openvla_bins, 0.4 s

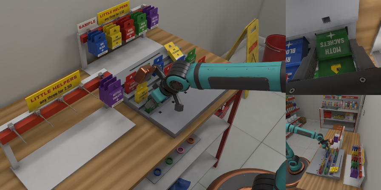R 43 27 1146, -37 41 83, -69 48 -54, 57. Camera 854, 2 -74 -68

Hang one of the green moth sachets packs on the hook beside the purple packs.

123 103 98 128 128 128 127
